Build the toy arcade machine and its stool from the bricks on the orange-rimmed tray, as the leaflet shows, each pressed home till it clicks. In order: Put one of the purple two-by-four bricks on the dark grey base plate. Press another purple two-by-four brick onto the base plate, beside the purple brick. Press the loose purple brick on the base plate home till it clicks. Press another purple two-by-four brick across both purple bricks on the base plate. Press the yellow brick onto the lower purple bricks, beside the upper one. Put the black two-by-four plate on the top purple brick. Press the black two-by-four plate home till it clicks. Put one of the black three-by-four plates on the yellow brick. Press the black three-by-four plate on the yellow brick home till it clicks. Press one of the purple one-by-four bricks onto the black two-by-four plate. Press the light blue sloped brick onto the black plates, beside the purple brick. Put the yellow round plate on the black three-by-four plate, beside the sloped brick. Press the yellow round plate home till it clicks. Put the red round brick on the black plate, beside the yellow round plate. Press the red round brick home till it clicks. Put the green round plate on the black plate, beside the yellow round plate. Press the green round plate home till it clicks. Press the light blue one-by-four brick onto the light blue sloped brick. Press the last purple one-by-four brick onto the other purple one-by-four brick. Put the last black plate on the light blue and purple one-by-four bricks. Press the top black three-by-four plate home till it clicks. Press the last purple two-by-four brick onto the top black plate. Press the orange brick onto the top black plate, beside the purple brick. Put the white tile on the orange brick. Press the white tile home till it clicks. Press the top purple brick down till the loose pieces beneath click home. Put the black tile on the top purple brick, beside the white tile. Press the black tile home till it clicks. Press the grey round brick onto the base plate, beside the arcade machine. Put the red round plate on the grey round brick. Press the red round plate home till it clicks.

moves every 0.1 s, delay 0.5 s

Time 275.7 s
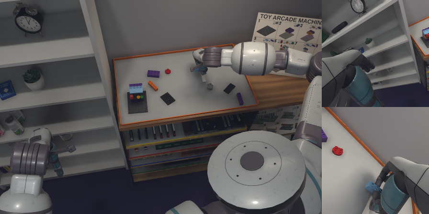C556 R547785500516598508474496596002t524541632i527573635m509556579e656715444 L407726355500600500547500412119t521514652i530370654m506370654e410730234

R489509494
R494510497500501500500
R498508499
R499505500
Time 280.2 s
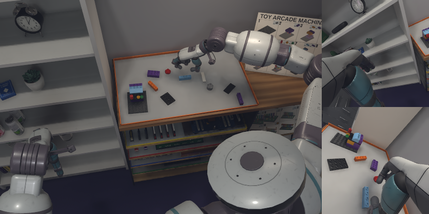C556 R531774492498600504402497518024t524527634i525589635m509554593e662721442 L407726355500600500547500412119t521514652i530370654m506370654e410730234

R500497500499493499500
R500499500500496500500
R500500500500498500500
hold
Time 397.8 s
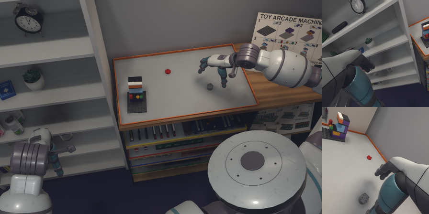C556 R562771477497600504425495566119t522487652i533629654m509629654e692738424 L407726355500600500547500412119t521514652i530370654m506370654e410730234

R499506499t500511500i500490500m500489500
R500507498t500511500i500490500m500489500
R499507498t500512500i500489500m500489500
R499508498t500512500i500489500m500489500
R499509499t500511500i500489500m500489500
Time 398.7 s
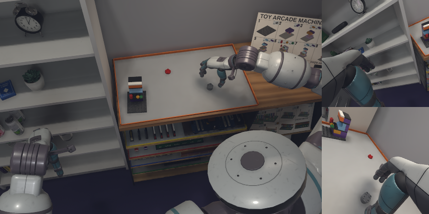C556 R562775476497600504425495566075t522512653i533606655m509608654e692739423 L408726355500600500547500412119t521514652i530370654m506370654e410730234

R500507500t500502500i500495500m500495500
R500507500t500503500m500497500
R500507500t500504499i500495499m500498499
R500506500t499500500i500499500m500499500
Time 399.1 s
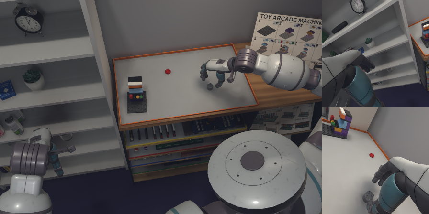C556 R561778476497600504425495566050t522523653i533593655m509595654e693740423 L407726355500600500547500412119t521514652i530370654m506370654e410730234

R500506500t500501500
R500505500
R500505500
R500504500
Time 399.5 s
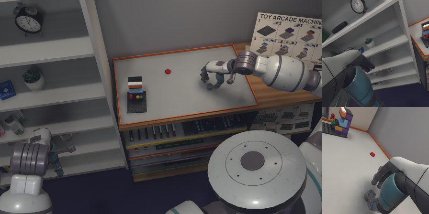C556 R561781476496600504425495566038t522528653i533586655m509587654e693741423 L407726355500600500547500412119t521514652i530370654m506370654e410730234

R500504500
R500504500
R500504500
R500503500
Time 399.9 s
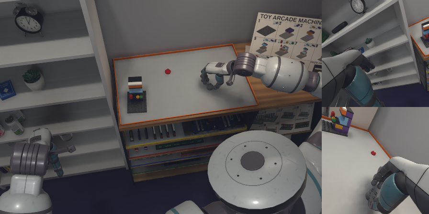C556 R561783476496600504425495566036t521530653i533586655m509587654e693741423 L407726355500600500547500412119t521514652i530370654m506370654e410730234

R500502500
R500502500
hold
R500501500
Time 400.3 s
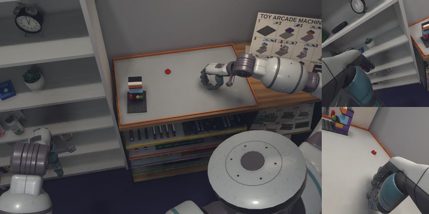C556 R561785476496600504425495566036t521530653i533586655m509587654e693742423 L407726355500600500547500412119t521514652i530370654m506370654e410730234

Rt500501500i500498500m500499500
Rt500504500i500495500m500496500
Rt500505500i500494500m500495500
Rt500505500i500494500m500495500
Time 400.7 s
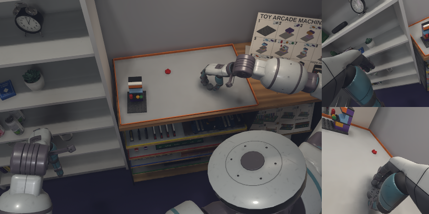C556 R561786476496600504425495566036t521530653i533586655m509587654e693742423 L407726355500600500547500412119t521514652i530370654m506370654e410730234

Rt500504500i500494500m500495500
Rt500499500i500499500m500495500
Ri500500499m500495500
Rt501512497i499493498m500496498
Rt502524493i499487496m499493496
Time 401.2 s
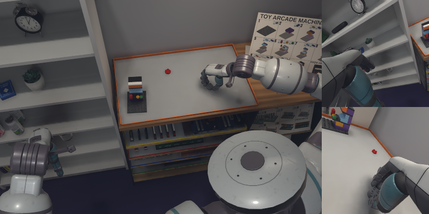C556 R561786476496600504425495566028t521533653i533581655m509583654e693742422 L407726355500600500547500412119t521514652i530370654m506370654e410730234

Rt502524493
Rt503526492i498487496m499491496
Rt503524493m500490496
hold
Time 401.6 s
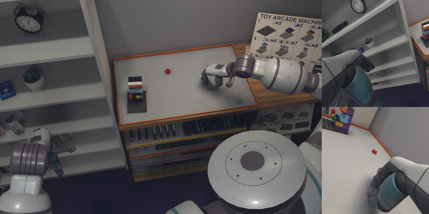C556 R561786476496600504425495566026t521532654i534580655m509578655e693742423 L407726355500600500547500412119t521514652i530370654m506370654e410730234

hold
R500491500
R498483498500499500500e498493502
R486481489500495500500t503525492i498486496m499489496e490493508
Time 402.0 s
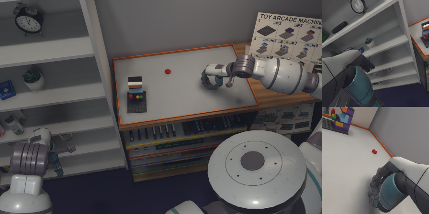C556 R561786476496600504425495566022t521536653i534578655m508579654e693742422 L407726355500600500547500412119t521514652i530370654m506370654e410730234

R472486477500490500500t503524493m499490496e483496514
R460492469500485500500e476500519
R455497465500483500500e470502522
R453499464500482500500e467502523
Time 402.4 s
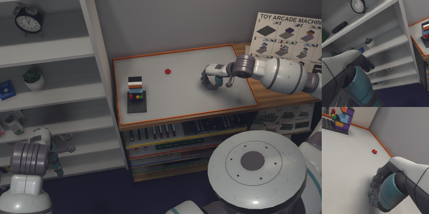C556 R561784476496600504425495566022t521536653i534578655m509579654e693741423 L407726355500600500547500412119t521514652i530370654m506370654e410730234

R453501464499483500500e462503524
R452500467499482500500t503525492i497486495m500489496e459503524
R449501470499482500500t504527491i497485495e454504525
R447501474500482500500t504529490i497484494m500488495e451504524
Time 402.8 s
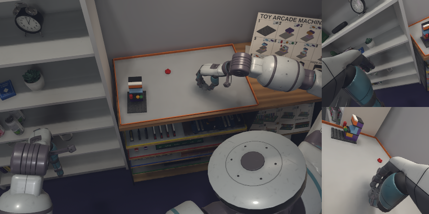C556 R549779467496600503416495554021t521536653i535578655m508579654e685740430 L407726355500600500547500412119t521514652i530370654m506370654e410730234

R446502477500482500500e448505522
R444500482500482501500e445504520
R443501485499482501500t504530489i497483494m499487495e442505518
R442502489500482500500t505533487i496482493m499486494e439505516
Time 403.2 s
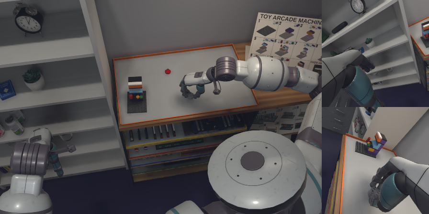C556 R530779453496600502405496532021t521536653i534578655m508579654e669741440 L408725355500600500547500412119t521514652i530370654m506370654e410730234

R442501492500482501500t505533488e438505512
R444501494500483501500e440505509
R449500496500484501500i497481493e444505505
R456501497500487500500e451505502
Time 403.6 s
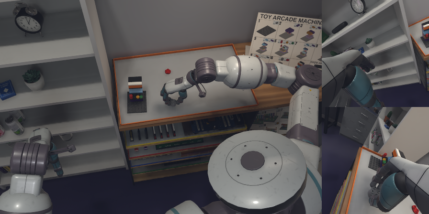C556 R508779445496600501400496507021t521536653i535578654m509579654e646743449 L408726355500600500547500412119t521514652i530370654m506370654e410730234

R464500497500489501500e460504500
R474501498500492501500
R483501499501495501500
R492500499
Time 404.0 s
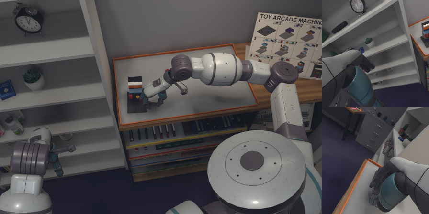C556 R485779442496600499402496482021t521537653i534578654m508578654e622745454 L407726355500600500547500412119t521514652i530370654m506370654e410729234

R497500499
hold
hold
hold
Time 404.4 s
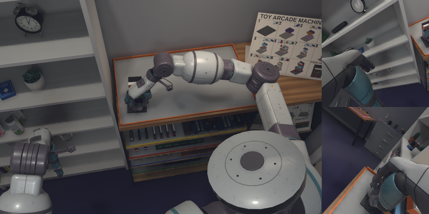C556 R471780441496600498405496468021t521537653i534578654m508578654e608746454 L407726355500600500547500412119t521514652i530370654m506370654e410730234

R501502501500499500500
R501505502500497500500
R500507503500497500500
R499506502500498500500
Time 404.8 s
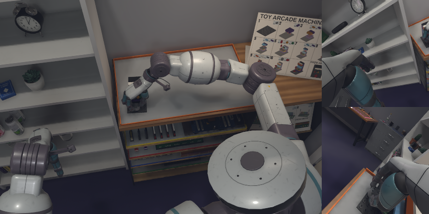C556 R470780441495600499406495468021t521537653i534578654m508578654e608746454 L407726355500600500547500412119t521514652i530370654m506370654e410730234

R500505502500498500500
R500503501
R500503501
R500502500
R500503500
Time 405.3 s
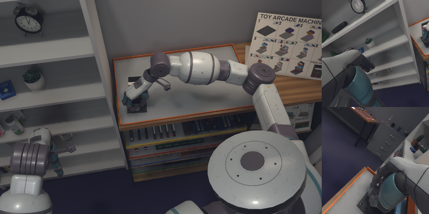C556 R470782442495600499407495464021t521537653i534578654m508578654e607748454 L407726355500600500547500412119t521514652i530370654m506370654e410730234

R500502500
R500502501
hold
R499502501
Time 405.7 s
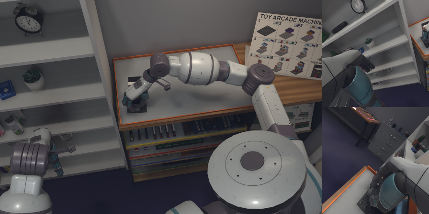C556 R470783442495600499407495463021t521537653i534578654m508578654e607749453 L407726355500600500547500412119t521514652i530370654m506370654e410730234

hold
R499502500
R500502499
hold
R501503499
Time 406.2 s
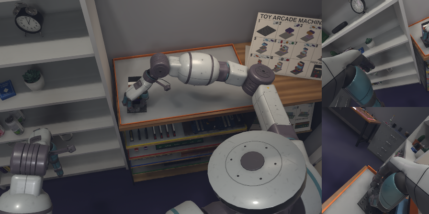C556 R470783442495600499407495463021t522537653i534578654m508578654e607749453 L408726355500600500547500412119t521514652i530370654m506370654e410730234

R501503500
R501503501
hold
R500503502t503533488i497480493m500487495
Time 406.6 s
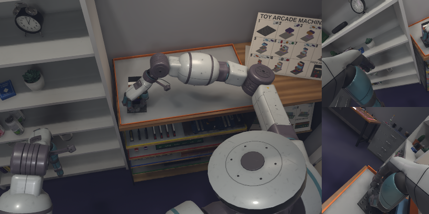C556 R470783442495600499407495463021t522537653i534578654m508578654e607749453 L408726355500600500547500412119t521514652i530370654m506370654e410730234

R500503501
R500504500
R500506500
R500509500
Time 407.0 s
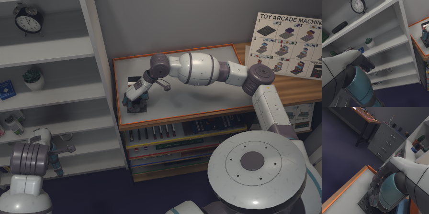C556 R470784442495600499407495463021t522537653i534578654m508578653e607749453 L407726355500600500547500412119t521514652i530370654m506370654e410730234

R500512500
R500512500
R500512500
Ri496482494m499486494
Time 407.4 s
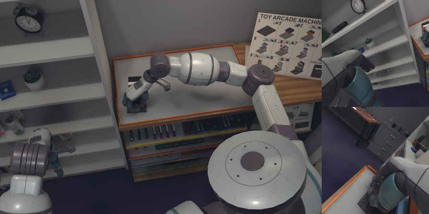C556 R470784442495600499407495463021t522537653i535578654m509578654e607749453 L408726355500600500547500412119t521514652i530370654m506370654e410730234

R500507500
R500503500e500498500
R500502501e501498500
Re501498500
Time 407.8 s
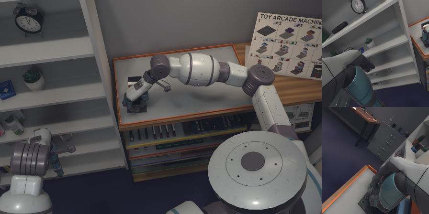C556 R470784442495600500407495464021t521537653i535578654m509578654e607750453 L408725355500600500547500412119t521514652i530370654m506370654e410730234

hold
hold
hold
R500500500
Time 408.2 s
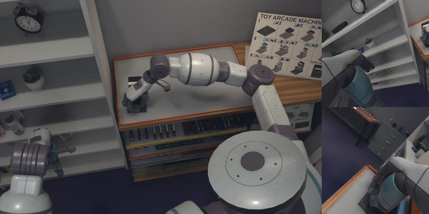C556 R470784442495600499407496463021t521537653i534578655m508578654e607749453 L407726355500600500547500412119t521514652i530370654m506370654e410730234

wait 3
Rt502520494i498489497m500491497
Rt500503499i500498499m500498499
Rt500499500i500501500m500501500
hold
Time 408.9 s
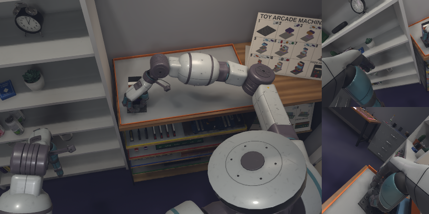C556 R470784442495600499407495463021t521537653i534578655m508578654e607749453 L407726355500600500547500412119t521514652i530370654m506370654e410730234

Rt500499500i500501500m500501500
hold
Rt500497500i500504500m500504500
Rt500494500i499508500m501508500
Rm501508500
Rt500497500i500503499m501504500
R500497500m501500500
R500490501i500499500
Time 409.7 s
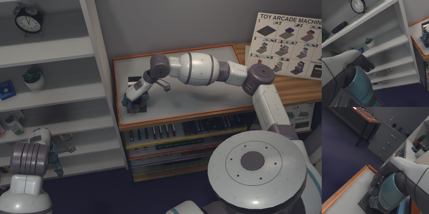C556 R470784442495600499407495463026t521534653i534581655m508581654e607749453 L407726355500600500547500412119t521514652i530370654m506370654e410730234

R503482501500502500500
R511474501500506500500
R522474501500511500500t501502500i500498500m500498500
R531481502500516500500t501504501i500495500m500496501e538483501
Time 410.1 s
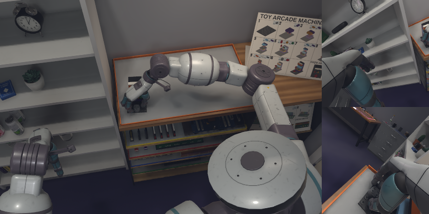C556 R470784442495600499407495463039t521529653i533588654m509588654e607749453 L407726355500600500547500412119t521514652i530370654m506370654e410730234

R537491503499519500500i500495500e545486500
R538496503499520501500t500504500i500495500m500496500e546490498
R536500505499520500500i500499500m500498500e544495496
R533500510500519500500t500508498i500496499m500496499e539494495
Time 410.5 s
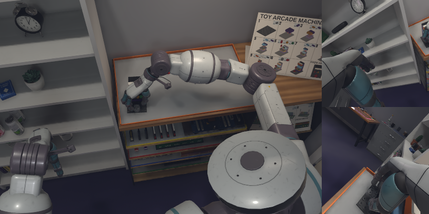C556 R473776443495600499405495468038t521529653i533587655m509587654e612744454 L407726355500600500547500412119t521514652i530370654m506370654e410730234

R531501516500519500500t499500500i500499500m500499500e535495494
R528503523500520500500t500502500i500498500m500497500e531497494
R524500531500520500500t501509498i500495499m500495498e525496495
R520502539500520500500t500499500i500499500m500499500e518498496
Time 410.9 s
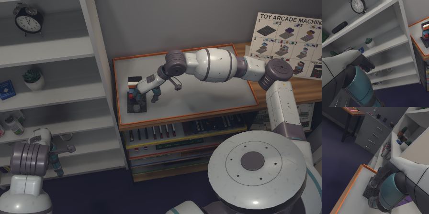C556 R487773443494600500400494494028t522533654i533581655m509583655e630740453 L408726355500600500547500412119t521514652i530370654m506370654e410730234

R516502546500519500500t500502500i500499500m500499500e512499497
R511500553501519500500t499496501i500502500m500502501e506498498
R508502555501518500500e499499500
R505501557501517500500i500501500e496499501
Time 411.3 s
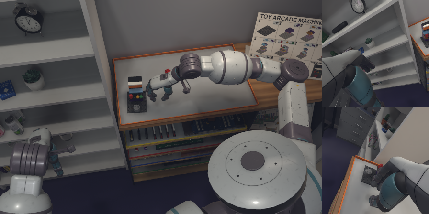C556 R499773451494600501403494522023t521536653i533579655m509580654e643738450 L407725355500600500547500412119t521514652i530370654m506370654e410730234

R504502556501516500500e493499502
R503501554501515500500e489499503
R503501548501514500500e489499503
R503500541501512500500e491499502
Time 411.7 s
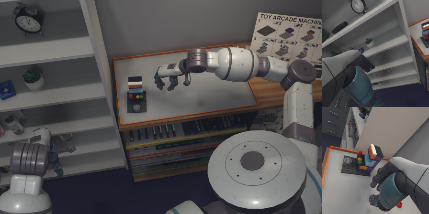C556 R506774470494600502412494547019t521538653i533578654m509579654e646738449 L408725355500600500547500412119t521514652i530370654m506370654e410730234

R502500532502509500500e491499502
R501500522502506500500e494499501
R500500514501504500500
R500500507
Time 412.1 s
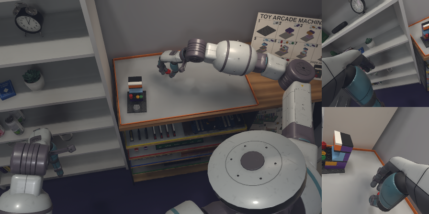C556 R508774492495600503424494565021t521537653i533579654m509579654e643738450 L408726355500600500547500412119t521514652i530370654m506370654e410730234

hold
R500500500
hold
hold
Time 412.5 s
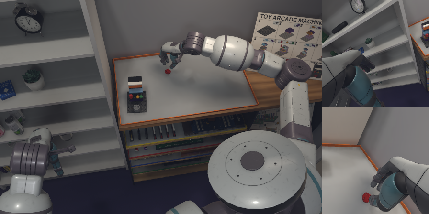C556 R509774503495600504432494573021t521537653i533579654m509579654e640737451 L407726355500600500547500412119t521514652i530370654m506370654e410730234

Rt500496501i500505502m500497499
Rt500483503i498520504m498485487
Rt500468502i495536502m498475465
Rt500458499i491540498m499480453
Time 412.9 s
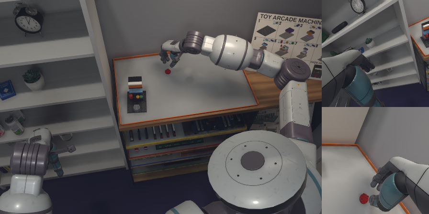C556 R509774505495600505433493574021t521537653i533579654m509579654e640737451 L407726355500600500547500412119t521514652i530370654m506370654e410730234

Rt501468497i493531495m501492455
Rt501478496i493516495m501500474
Rm501500489
Rt500495499m500499496
hold
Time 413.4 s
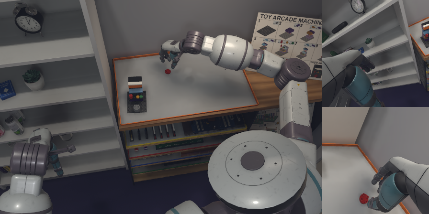C556 R509774505495600505433493574046t521515656i530606658m507558630e640737451 L407726355500600500547500412119t521514652i530370654m506370654e410730234

Rt499503501i499499500m500500499
R500501500t500509501i500496500
R499503499t500512501i500493500
R499505499t500511500i500493499
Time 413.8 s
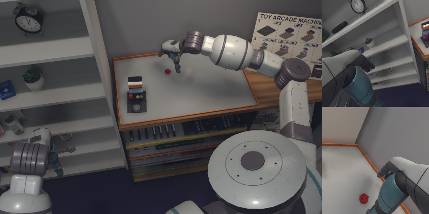C556 R509774505495600505433493574082t522487652i522625654m508555595e640737451 L407726355500600500547500412119t521514652i530370654m506370654e410730234

R499506499t500510500i500494498
R499507499t500510500i500494499
R499508498t500511500i500493500
R499510498t500510497i500491496
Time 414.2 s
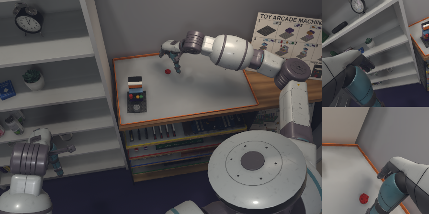C556 R509775505495600505433493574073t522492653i522618656m508554593e640738451 L407726355500600500547500412119t521514652i530370654m506370654e410730234

R499511498t500510491i500489491
R499511498t502511484i502490486
R499510498501500500500t502509484i502491485
R499509499t502507488i503491489
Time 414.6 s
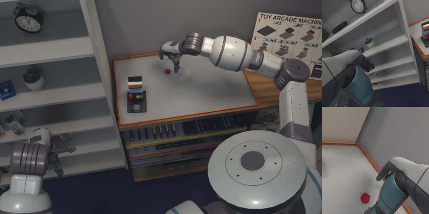C556 R509777504495600505433493574056t522505653i522610655m508554593e640739451 L407726355500600500547500412119t521514652i530370654m506370654e410730234

R499509499t501507495i502491495
R499509499t500505498i501497499
R499509499t500502500i500497500
R499508499i500498500
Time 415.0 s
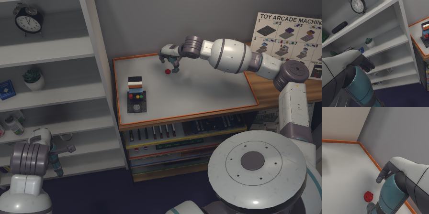C556 R508781503495600505433493574034t523520641i523596643m508554593e640741451 L407726355500600500547500412119t521514652i530370654m506370654e410730234

R500507499t500501500
R500507500t500504500e501499500
R500507500t500505499i500496499m500500498
R500506500t500501500i500499500m500500499
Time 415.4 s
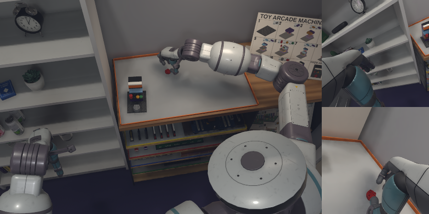C556 R508785503495600505433493574023t524528633i525587635m508554593e640743451 L407726355500600500547500412119t521514652i530370654m506370654e410730234

R500506500t500501499i500498499
R500505500t500501500i500502500m500500501
R500505500t500501500
R500505500
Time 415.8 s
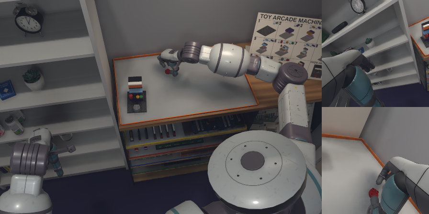C556 R508788503495600505433493574020t524530634i525585635m508554593e640743451 L408726355500600500547500412119t521514652i530370654m506370654e410730234

R500505500
R500504500
R500503500
R500503500
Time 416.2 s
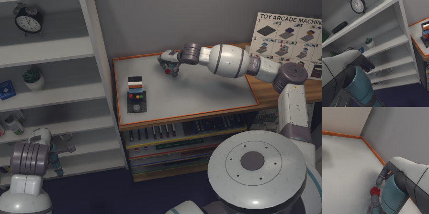C556 R508790503495600505433493574017t524532633i526584635m508554592e640744451 L407726355500600500547500412119t521514652i530370654m506370654e410730234

hold
R500502500
R500502500
hold
